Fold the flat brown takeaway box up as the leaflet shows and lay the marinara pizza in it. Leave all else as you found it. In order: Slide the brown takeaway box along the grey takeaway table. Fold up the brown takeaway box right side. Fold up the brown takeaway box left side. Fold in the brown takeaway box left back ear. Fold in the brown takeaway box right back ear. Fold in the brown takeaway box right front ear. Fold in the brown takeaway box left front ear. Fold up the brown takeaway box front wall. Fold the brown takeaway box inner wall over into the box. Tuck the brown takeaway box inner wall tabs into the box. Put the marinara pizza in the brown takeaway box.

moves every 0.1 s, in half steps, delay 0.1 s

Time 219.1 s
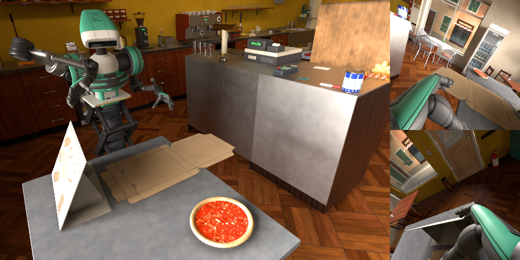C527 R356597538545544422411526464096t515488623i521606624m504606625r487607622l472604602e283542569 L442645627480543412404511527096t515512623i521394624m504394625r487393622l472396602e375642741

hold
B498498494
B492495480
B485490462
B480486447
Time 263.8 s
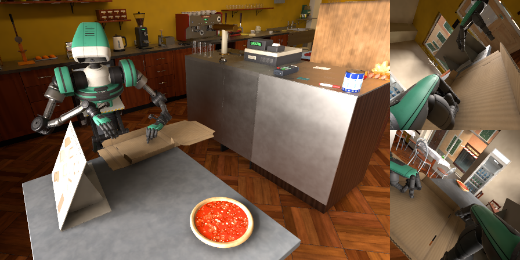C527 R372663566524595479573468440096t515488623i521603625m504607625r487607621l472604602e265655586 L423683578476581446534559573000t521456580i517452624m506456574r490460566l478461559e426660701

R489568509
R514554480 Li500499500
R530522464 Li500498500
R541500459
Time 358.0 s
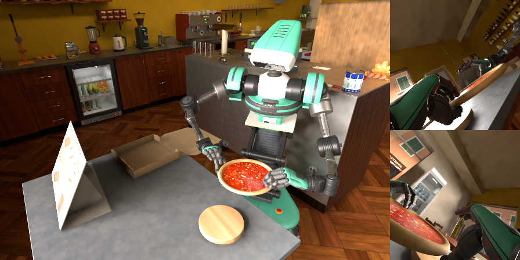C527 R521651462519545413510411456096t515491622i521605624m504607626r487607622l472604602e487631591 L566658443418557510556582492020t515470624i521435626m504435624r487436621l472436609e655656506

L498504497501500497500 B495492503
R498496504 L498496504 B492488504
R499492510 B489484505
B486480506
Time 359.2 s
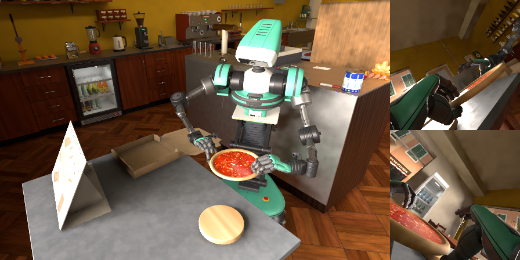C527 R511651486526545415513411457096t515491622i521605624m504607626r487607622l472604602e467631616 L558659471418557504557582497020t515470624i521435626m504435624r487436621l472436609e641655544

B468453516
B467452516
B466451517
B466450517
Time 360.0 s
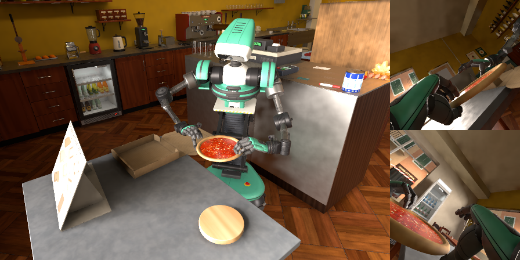C527 R497651517533545417517411458096t515490623i521605624m504607626r487607622l472604602e442631641 L545658506418558497558582502020t515470624i521435626m504435624r487436621l472436609e623656583

B467453516
B469455515
Rt502501500 B470457515
B472458515
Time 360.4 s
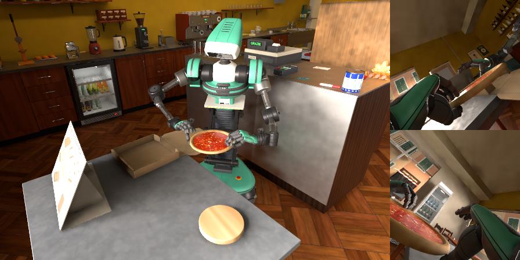C527 R488651533537545419519411459096t515490623i521605624m504607626r487607622l472604602e428631653 L537658524419558493557582505020t515470624i521435626m504435624r487436621l472436609e611656605

B474461513
B476465512
B478468511
B480472510
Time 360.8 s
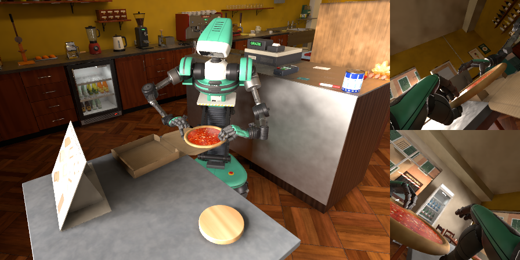C527 R480651546541545421521411460096t516490623i521605624m504607626r487607622l472604602e414631665 L529658539419558489557582507020t515470624i521435626m504435624r487436621l472436609e598656625

Rt500501500 B483475508
B486479507
B488483506
B491488504
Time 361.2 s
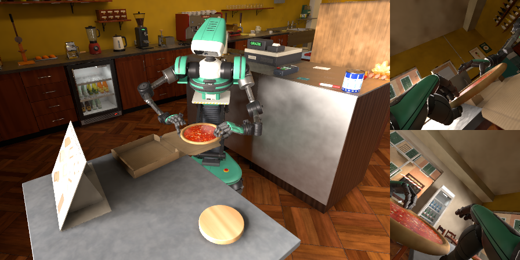C527 R476651553542545421522411460096t516491622i521605624m504607626r487607622l472604602e408631669 L525658547419558488557582509020t515470624i521435626m504435624r487436621l472436609e593655633

Rt500501500 B494492502
hold
B500497502
B501492504
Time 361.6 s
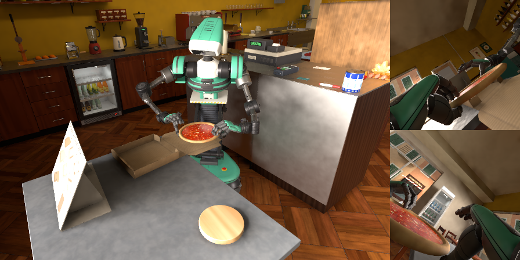C527 R474651556543545422522411461096t516491622i521605624m504607626r487607622l472604602e405631672 L523658550419558487557582509020t515470624i521435626m504435624r487436621l472436609e591656636

B502484507
B502477510
B503470513
Lt500497500i499503499 B504464516
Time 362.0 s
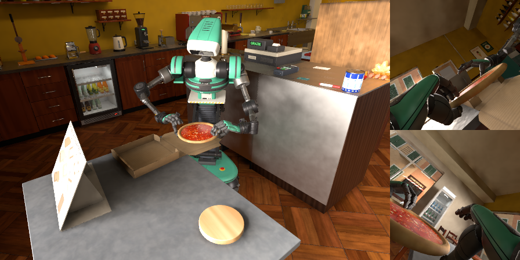C527 R471651555544545423523411461096t515491622i521605624m504607626r487607622l472604602e400631670 L521658550419557486556582510020t515470624i521435626m504435624r487436621l472436609e586655638

B505458519
B505452521
B506446524
B507441526
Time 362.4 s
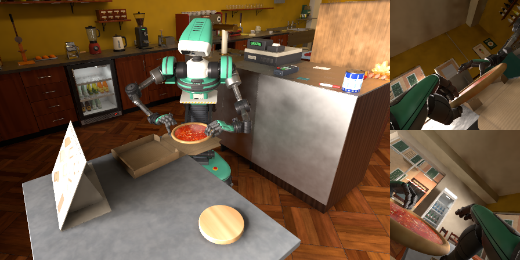C527 R462651553548545425525411462096t515491622i521605624m504607626r487607622l472604602e385631664 L512659551420557481556582513020t514470624i520435625m504435624r487436621l472436609e573655642

B507437528
B508434529
B508431530
B509429531
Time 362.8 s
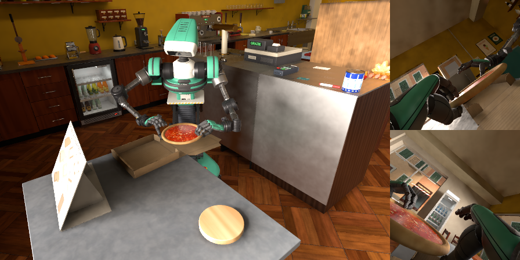C527 R449651550554545429528411464096t515491622i521605624m504607626r487607622l472604602e363631654 L498658552422558475555582518020t514470624i520435625m504435624r487436621l472436609e552655647

B509427532
B509427532
B508427532
B509429532
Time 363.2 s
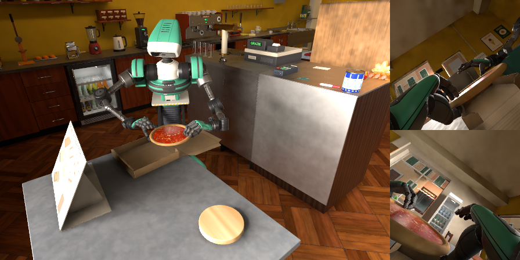C527 R433651544561545435531411467096t515491622i521605624m504607626r487607622l472604602e338631640 L482658551425558468553582523020t514470624i520435625m504435624r487436621l472436609e527655651

B509430531
B508433529
B507435528
B507439527
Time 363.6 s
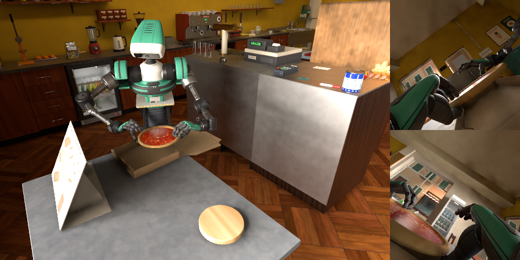C527 R419651537566545440534411470096t515491622i521605624m504607626r487607622l472604602e316631624 L467659548428558461551582527020t514470624i520435625m504435624r487436621l472436609e503655652

B506444525
B506450522
B505455520
B504460518
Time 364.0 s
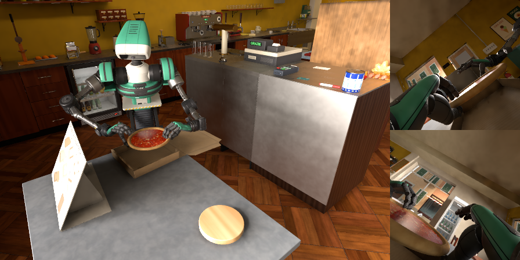C527 R407651531571545445536411472096t515491622i521605624m504607626r487607622l472604602e299631610 L455658545431558456549582531020t514470624i520435625m504435624r487436621l472436609e483655651

B503467515
B503474511
B502481508
Rt501501501 B501488505
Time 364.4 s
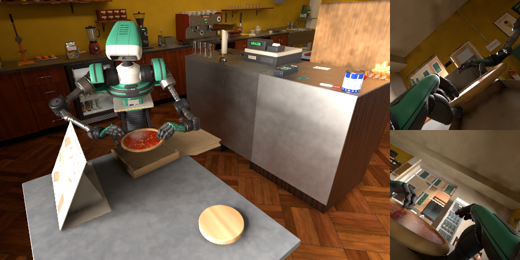C527 R401651527573545448537411474096t515491622i521605624m504607626r487607622l472604602e289631601 L448658543433558453547582533020t514470624i520435625m504435624r487436621l472436609e472655651

hold
hold
Rt501502500
hold
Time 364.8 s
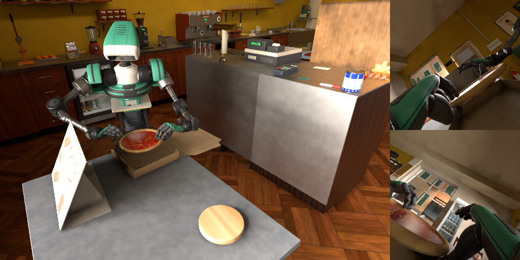C527 R400651526573545449537411474096t515490623i521605624m504607626r487607622l472604602e287631599 L446658543433558453547582533020t514470624i520435625m504435624r487436621l472436609e469655650

hold
hold
hold
hold
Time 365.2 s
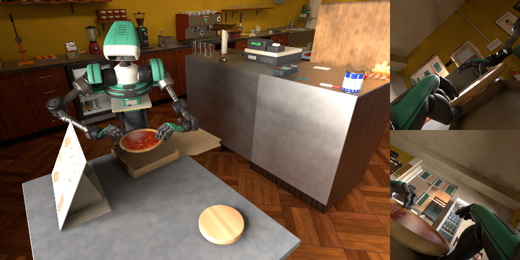C527 R400651526573545449537411474096t516491622i521605624m504607626r487607622l472604602e287631599 L447658543433558453547582533020t514470624i520435625m504435624r487436621l472436609e469655650

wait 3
Rt501501501
hold
hold
Rt502502500
hold
hold
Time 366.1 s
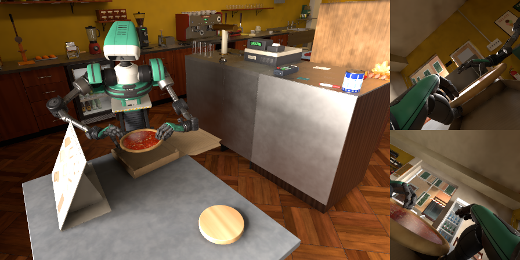C527 R400651526573545449537411474096t516490622i521605624m504607626r487607622l472604602e287631599 L447658543433558453547582533020t514470624i520435625m504435624r487436621l472436609e469655650

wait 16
Lt499496499i501502499
hold
hold
hold
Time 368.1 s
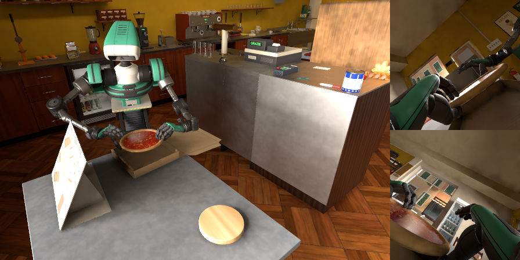C527 R400651526573545449537411474096t516490622i521605624m504607626r487607622l472604602e287631599 L447658543433558453547582533020t514470624i521435625m504435624r487436621l472436609e469655650

hold
hold
Lt501497499
Rt500501501
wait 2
R516512500503500505500 L511512503
R534526498506498510500t501502500 L522524506500498500500
R540532497509498511500 L526532505500496500500
R536530497509500511500 L524532504500496500500
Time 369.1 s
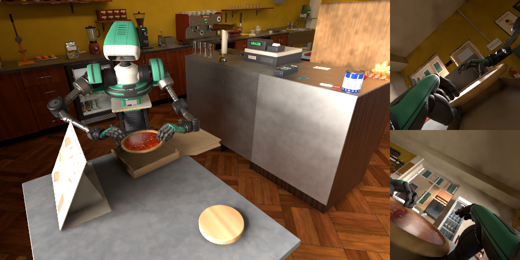C527 R403654526572549451541413473096t515489622i521605624m504607626r487607622l472604602e289632598 L449661543434558452547582534020t514470624i521435625m504435624r487436621l472436609e469656650

R522532498505502509500 L514532503
R512532500503502505500 L504532502t502496499i499501500
R504536500 L498534501
R503536501503502501500 L497536499
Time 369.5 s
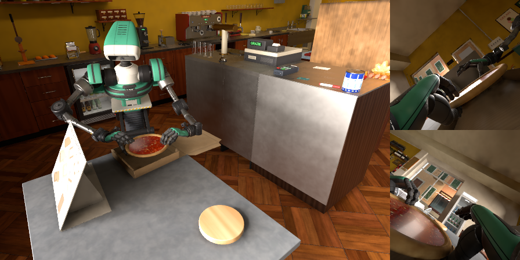C527 R408661525569555453546417469096t514491622i521605624m504607626r487607622l472604602e294635597 L453668544434557451546582534020t514470624i521435625m504435624r487436621l472436609e469656650

R502534499503502501500t503501501 L497536499
R502532499502502503500 L497532499t501497500i500502500m500500501
R500520500t504502501 L497520499
R501508502
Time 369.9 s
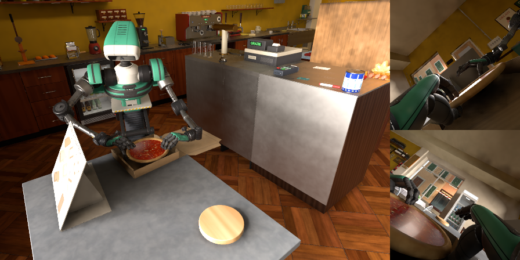C527 R408669525567557453547418468096t514489622i521605624m504607626r487607622l472604602e296637597 L453675544434557451546582534020t515470623i521435625m504435624r487436621l472436609e467656649

Lt501495500
Rt504502500
hold
hold
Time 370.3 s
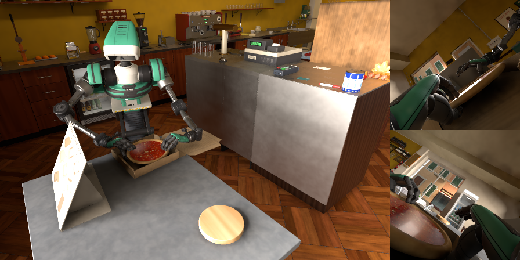C527 R408670525567558453548418467096t515490622i521605624m504607626r487607622l472604602e296638597 L453676544434557451546582534020t515471624i521435625m504435625r487436621l472436609e467656649

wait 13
Lt500496499
hold
hold
hold
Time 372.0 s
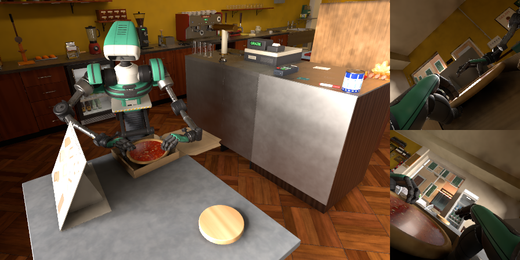C527 R408670525567558453548418467096t516491622i521605624m504607626r487607622l472604602e296638597 L453676544434557451546582534020t514470624i521435625m504435625r487436621l472436609e467656649

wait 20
Lt502495499i500501500
R501498502503500501500 L495498499502500496500t501497500
R499500503507496508500 L492498495507498491500t500499500i500501500
R500502504509494515500e494482494 L490498495512496486500t500501500i500499500m500499500r500499500l500499500
